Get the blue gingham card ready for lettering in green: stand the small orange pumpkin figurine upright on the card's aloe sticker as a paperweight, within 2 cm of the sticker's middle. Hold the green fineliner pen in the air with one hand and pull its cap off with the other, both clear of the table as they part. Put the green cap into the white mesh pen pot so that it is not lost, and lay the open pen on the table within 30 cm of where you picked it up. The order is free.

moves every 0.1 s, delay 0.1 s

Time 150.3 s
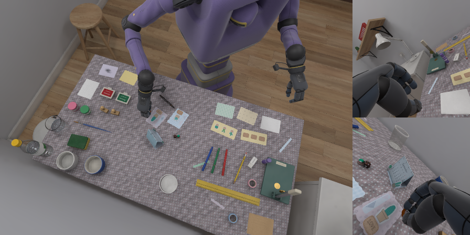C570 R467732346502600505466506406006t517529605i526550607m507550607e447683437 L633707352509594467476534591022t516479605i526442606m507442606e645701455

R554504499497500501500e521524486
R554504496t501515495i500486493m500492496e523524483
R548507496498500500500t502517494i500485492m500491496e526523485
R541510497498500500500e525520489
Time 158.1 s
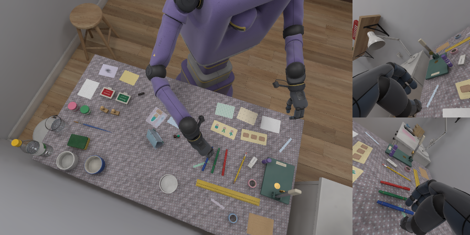C570 R529726294500600500568500427022t517521606i526559606m507559606e475687373 L632713334509594467476534591022t516479605i526442606m507442606e648699438

Re497513495 Le504514492
Re497514494 L500498501e504515491
Re497514493 L500497501e504516490
Re497515493 Le504517489
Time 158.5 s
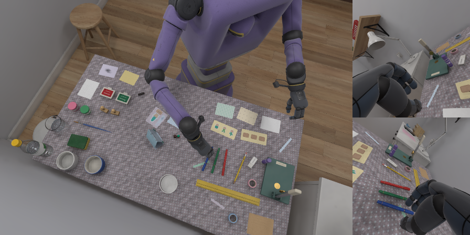C570 R529726294500600500568500427022t517521606i526559606m507559606e473693372 L632713334509594467476534591022t516479605i526442606m507442606e650706435

Re497515492 Le504517489
R501497502e498515492 Le503517488
Re498515492 Le503517488
Re498515492 Le503516487
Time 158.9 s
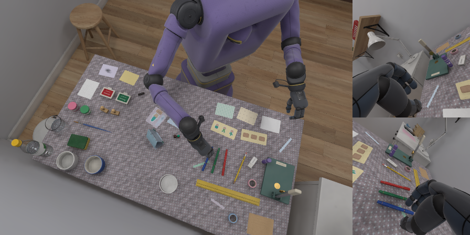C570 R529726294500600500568500427022t517521606i526559606m507559606e471699369 L632713334509594467476534591022t516479605i526442606m507442606e651713431

Re499515491 Le503516487
Re499515491 Le503516486
Re499515491 Le503516486
R500498501e499514491 Le503515485
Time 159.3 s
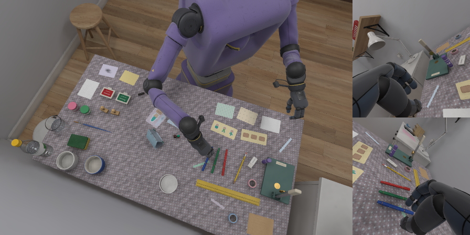C570 R529726294500600500568500427022t517521606i526559606m507559606e469706365 L632713334509594467476534591022t516479605i526442606m507442606e653721425

R500499501e500514490 Le503515485
Re501515490 Le502515485
Re501515490 Le502514484
Re501514490 L500499501500500501500e503513484
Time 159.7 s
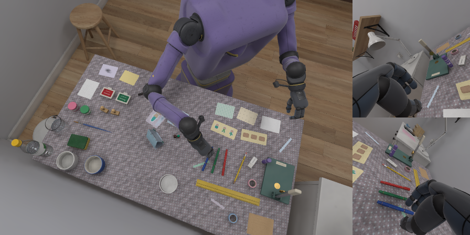C570 R529726294500600500568500427022t517521606i526559606m507559606e469712362 L632713334509594467476534591022t516479605i526442606m507442606e654727419

Re501513490 Le502512485
Re501511491 Le501510487
R500499501e502509492 Le501508489
Re502508494 Le501507491
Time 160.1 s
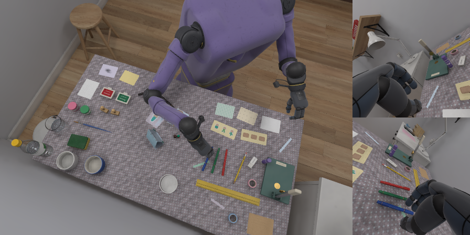C570 R529726294500600500568500427022t517521606i526559606m507559606e468716358 L632713333508594467476534591022t516479605i526442606m507442606e654732413

Re502507495 L501500502e501506493
Le501504495
R501499502
hold
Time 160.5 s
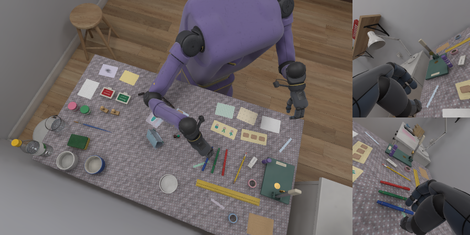C570 R529726294500600500568500427022t517521606i526559606m507559606e468718357 L632713334509594467476534591022t516479605i526442606m507442606e655734411

hold
R500500501
hold
hold
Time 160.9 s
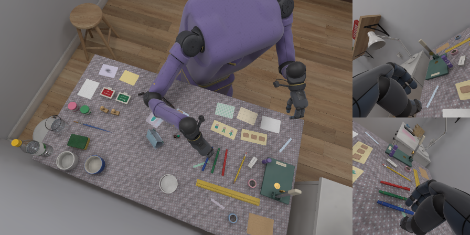C570 R529726294500600500568500427022t517521606i526559606m507559606e468718357 L632713334508594467476534591022t516479605i526442606m507442606e655734411

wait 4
L500499501
hold
hold
R504500496500496500500
R508502490500492500500
R512505484500488500500
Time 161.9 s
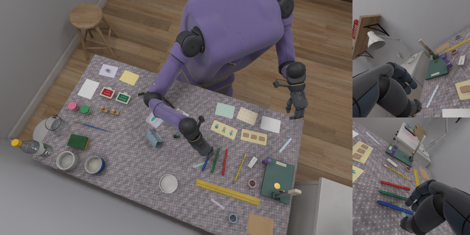C570 R530726293500600500571500429022t517521606i526559606m507559606e471718355 L632713334509594467476534591022t516479605i526442606m507442606e655734411

R514506480500485500500
R515507479500483500500
R514508480499482500500
R513509482499483500500
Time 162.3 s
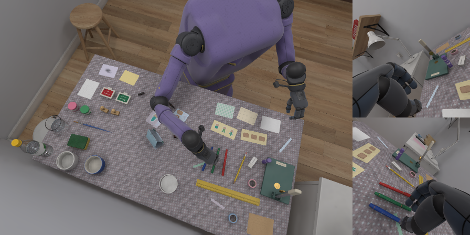C570 R536730284500600501585500447022t517521606i526559606m507559606e481717349 L632713334508594467476534591022t516479605i526442606m507442606e655734411

R512511484500484500500
R512516484500489500500
R512520484499495500500
R508519488
